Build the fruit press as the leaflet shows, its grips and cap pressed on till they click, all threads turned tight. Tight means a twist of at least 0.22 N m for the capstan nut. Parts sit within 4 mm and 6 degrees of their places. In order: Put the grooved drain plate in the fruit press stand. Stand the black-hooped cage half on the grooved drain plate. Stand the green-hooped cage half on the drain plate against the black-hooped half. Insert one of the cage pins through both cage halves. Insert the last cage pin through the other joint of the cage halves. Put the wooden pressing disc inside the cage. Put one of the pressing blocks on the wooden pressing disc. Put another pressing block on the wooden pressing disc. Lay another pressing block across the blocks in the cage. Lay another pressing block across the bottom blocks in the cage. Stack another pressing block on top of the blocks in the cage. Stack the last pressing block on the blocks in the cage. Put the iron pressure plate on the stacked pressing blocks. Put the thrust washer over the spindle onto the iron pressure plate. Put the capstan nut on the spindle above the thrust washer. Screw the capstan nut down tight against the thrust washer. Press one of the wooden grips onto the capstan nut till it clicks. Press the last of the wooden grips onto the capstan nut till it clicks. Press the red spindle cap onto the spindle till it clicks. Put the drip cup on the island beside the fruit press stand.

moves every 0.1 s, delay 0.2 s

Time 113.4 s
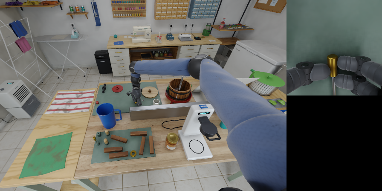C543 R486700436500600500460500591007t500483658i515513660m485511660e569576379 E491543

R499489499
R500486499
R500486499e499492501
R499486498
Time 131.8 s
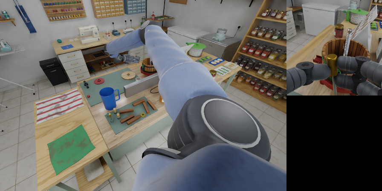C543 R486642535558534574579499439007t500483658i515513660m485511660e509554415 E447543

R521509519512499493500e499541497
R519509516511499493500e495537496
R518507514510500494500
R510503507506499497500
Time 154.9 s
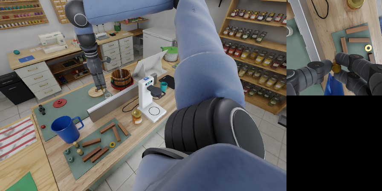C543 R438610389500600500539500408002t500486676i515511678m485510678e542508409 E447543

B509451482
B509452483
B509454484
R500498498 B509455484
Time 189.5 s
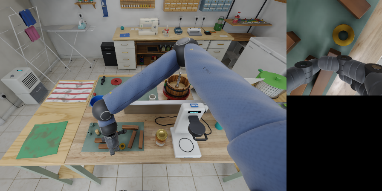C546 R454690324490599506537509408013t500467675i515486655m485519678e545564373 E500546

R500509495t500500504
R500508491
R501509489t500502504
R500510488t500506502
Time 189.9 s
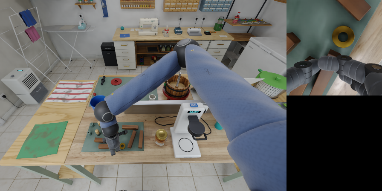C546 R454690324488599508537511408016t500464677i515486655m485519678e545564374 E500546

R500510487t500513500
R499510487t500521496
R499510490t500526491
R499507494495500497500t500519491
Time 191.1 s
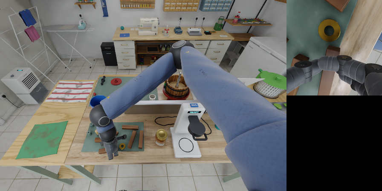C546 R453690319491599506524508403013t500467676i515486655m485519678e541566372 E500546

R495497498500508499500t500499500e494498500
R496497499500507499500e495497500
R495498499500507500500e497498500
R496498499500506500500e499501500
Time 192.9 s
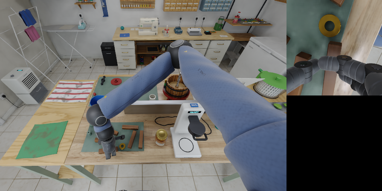C546 R452689319491599506525508403015t500466676i515486655m485519678e540565372 E500546

R501501499500490500500
R502500500500490500500
R502501500500491500500
R501503500500492500500
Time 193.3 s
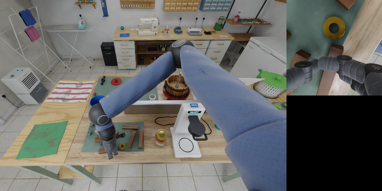C546 R453690319491599505538508408015t500466676i515486655m485519678e542564373 E500546

R500508500500495500500
R500511499
R499508499
hold
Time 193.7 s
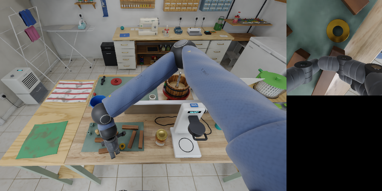C546 R453693320490599503547508412015t500466676i515486655m485519678e543567373 E500546

hold
hold
Rt500510500m500492500
hold
Rm500493500
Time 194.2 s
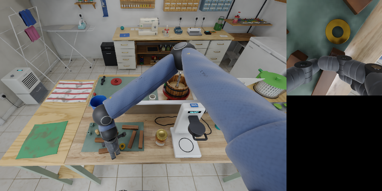C546 R453694320490599503547508412012t500468676i515486655m485518678e543567372 E500546

Rt500505500m500495499
Rt500507499m500492498
Rt500509499m500489497
Rt500511498m500487496
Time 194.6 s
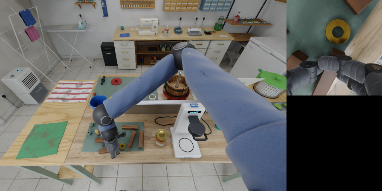C546 R453694320490599503547508412003t500474677i515486655m485514679e543567372 E500546

Rt500512497m500484494
Rt500513496m500482492
Rt500513495m500479490
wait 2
R499487499e501488501
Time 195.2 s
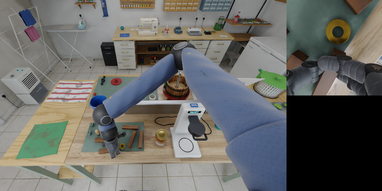C546 R453694320490599503547508412002t500475677i515486656m485513679e543567372 E500546

R501474501
R512467512501500500500t500501499m500497498
R524468524502501500500m500494497
R535471536502501500500t500503498m500492496
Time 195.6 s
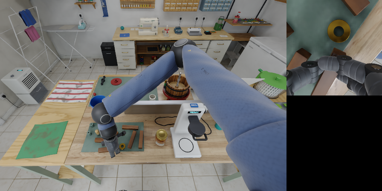C546 R454688320490599504547508412002t500475677i515486656m485513679e546560373 E500546

R541475541502502500500t500505497m500489495
R542476544502502500500t500507497m500487495e564473496
R541476544502501500500t500510497m500485494e560473492
R542476545503501499500
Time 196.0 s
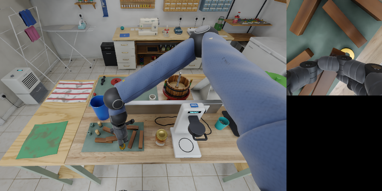C546 R469676336490599507545511411004t500474676i515486655m485513678e570548373 E500546

R542476544503502499500
R542476544503502500500t500503500m500498499
R542477544t500505501m500496500e557481481
R542477544502501499500t500507500m500494499
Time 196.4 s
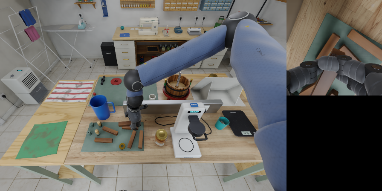C546 R488665356490599511543514411003t500474676i515486655m485513678e595537368 E500546

R541476545503502499500t500509499m500490498
R541477544503502499500t500509497m500486495
R542476544503501500500t500509496m500482493
R542475545503501500500e541487476
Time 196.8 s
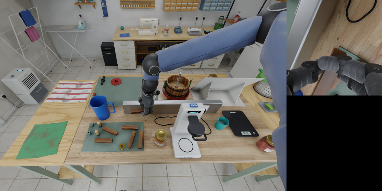C546 R506656375490599514541517410002t500476678i515486656m485515680e615530359 E500546

R542476544503502499500e535487478
R542476545503502499500e531489479
R542477544503502499500e529492480
R542476544503501499500e526493481
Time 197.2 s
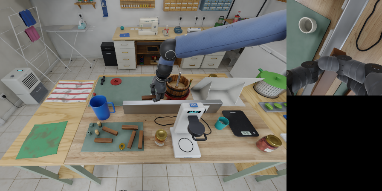C546 R524647395490598518540520410002t500475677i515486655m485513680e630525349 E500546

R542476544503501499500e522494483
R542475545503502500500e519494484
R542475544503502500500
R542476544503502499500
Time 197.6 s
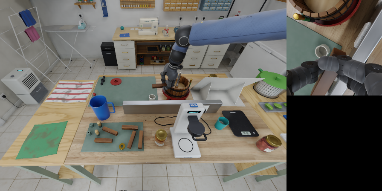C546 R542637414491597521538523410002t500475677i515486655m485513680e639521342 E500546

R541476544504501499500
R539477542504501499500e506495494
R538480540e503495496
R535489537503502499500
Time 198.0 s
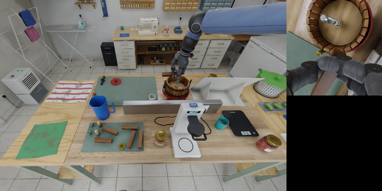C546 R561627433491596525536526411002t500475677i515486655m485513680e643519338 E500546

R533500534
R525516526502501499500
R517528518502501500500
R508536509
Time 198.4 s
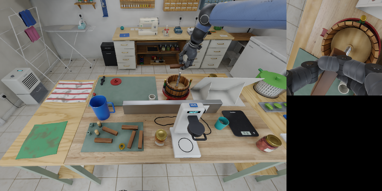C546 R577627450492596527535529411002t500475677i515486655m485513680e643520339 E500546

R503536503e498520507
R499536499
R497534498
R497530498
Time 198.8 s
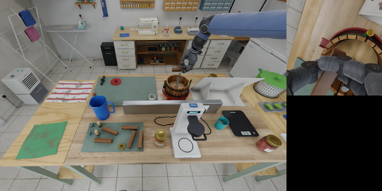C546 R580641453492596528534529411002t500475677i515486655m485513680e642528341 E500546

R498524499
R499513498
hold
hold
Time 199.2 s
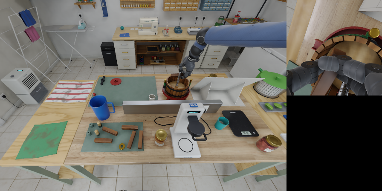C546 R580653453492596529534530411002t500475677i515486655m485513680e642534342 E500546

hold
hold
hold
R498508500500499500500
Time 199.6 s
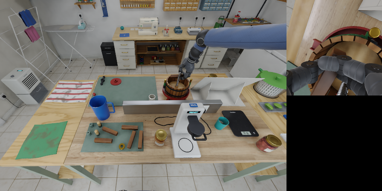C546 R579654453492595529534530411002t500475677i515486655m485513680e642534342 E500546

R498518501499498500500
R498524502499497500500
R498525502499497500500
R498522500500498500500e493513507
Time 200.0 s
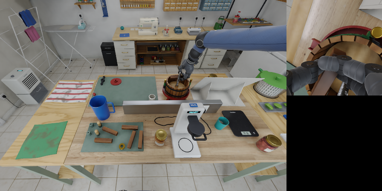C546 R579659454491596528536529411002t500475677i515486655m485513680e641538344 E500546

R498519499
R498514499
R498511499
R498504499
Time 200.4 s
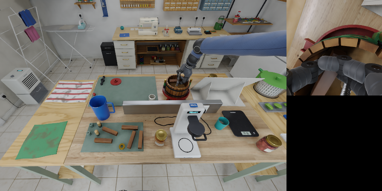C546 R579669454491596527538528412002t500475677i515486655m485513680e639542346 E500546

R499501498
hold
R499498499
hold
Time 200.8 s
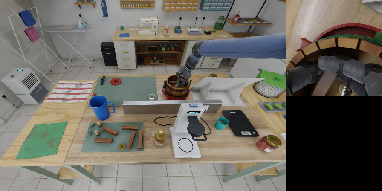C546 R579671454491596527538529412002t500475677i515486655m485513680e639543346 E500546

hold
hold
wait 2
Rt500501499m500510500
Rt500502498m500515500
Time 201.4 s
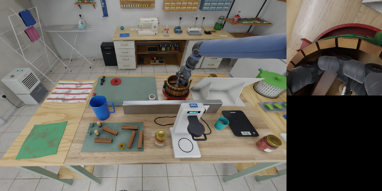C546 R579671455490596527538529412002t500475677i515486655m485513680e639543346 E500546

Rt500503498m500514499
Rt500501499m500509500
Rt500500501m500499499
Rm500495499
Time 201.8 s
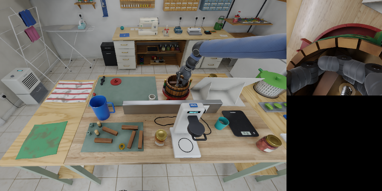C546 R579671455490596527538529412008t500477676i515486655m485527679e639543346 E500546

hold
hold
hold
R499488499
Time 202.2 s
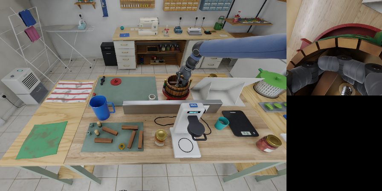C546 R579671455490596527538529412006t500476677i515486656m485523679e639543346 E500546

R499478499
R500467498
R501464498
R501467499
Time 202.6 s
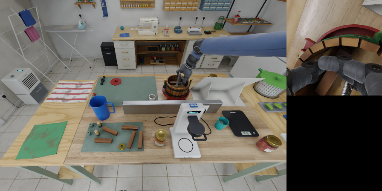C546 R579664454491596528538529412006t500476677i515486656m485523679e640540345 E500546

R500476499
R499486499
hold
hold
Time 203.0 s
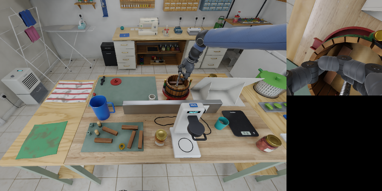C546 R579654455490596527538529412006t500476677i515486656m485523679e641535343 E500546

hold
R499484499e497492501
R499468499
R498450498
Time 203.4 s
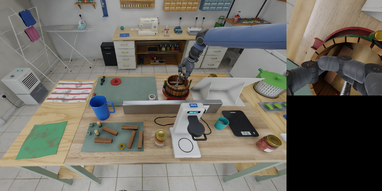C546 R579652454491596527538529412006t500476677i515486656m485523679e641533343 E500546

R495443494499500499500
R485442487
R472453476498500500500e495475497
R461476466498501500500
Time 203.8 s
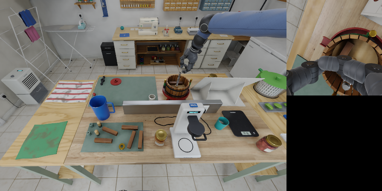C546 R577630452491596527538529412006t500476677i515486656m485523679e642522340 E500546

R453497460497501500500
R450514457497501500500
R451519458497501500500e488507511
R450522456497501500500e487507512
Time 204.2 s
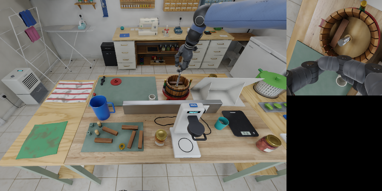C546 R560626437491597525537526411006t500476677i515486656m485523679e640519340 E500546

R450521457497500500500e485509514
R450520456497500501500e481509516
R450520457497501501500
R451521457497501501500
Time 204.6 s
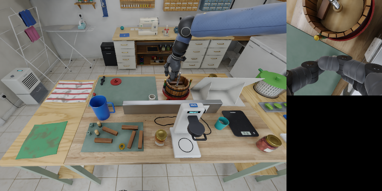C546 R537637417492597521536523409006t500476677i515486656m485523679e633520346 E500546

R452521457497501500500
R451520457497501500500e471512520
R451520458497501501500e469510519
R451520457
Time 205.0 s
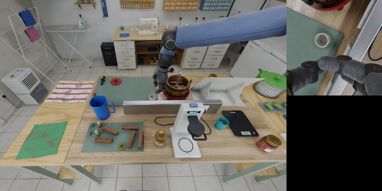C546 R519645401492598518534520408006t500476677i515486656m485523679e622525354 E500546

R452520457498500500500
R452520457497501500500
R452521458497501501500
R451521457497501501500e457517517
